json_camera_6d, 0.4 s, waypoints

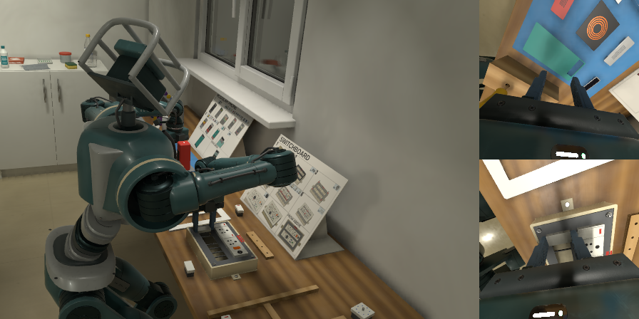R -116 217 1426, -9 92 39, 91 -9 41, 44. L -263 -6 1770, -8 92 38, 66 -24 72, 48. Base. Camera 814, 9 -92 -38
{"right": {"position": [-0.116, 0.217, 1.426], "rotation": [-0.406, -0.388, 0.828, 0.910, -0.087, 0.405], "gripper": 0.044}, "left": {"position": [-0.263, -0.006, 1.770], "rotation": [-0.751, -0.310, 0.584, 0.655, -0.235, 0.718], "gripper": 0.048}, "base": [0.000, 0.000, 0.000]}

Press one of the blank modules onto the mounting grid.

{"right": {"position": [-0.116, 0.214, 1.425], "rotation": [-0.408, -0.382, 0.829, 0.910, -0.089, 0.406], "gripper": 0.059}, "left": {"position": [-0.263, -0.005, 1.770], "rotation": [-0.750, -0.310, 0.584, 0.656, -0.236, 0.717], "gripper": 0.048}, "base": [0.000, 0.000, 0.000]}
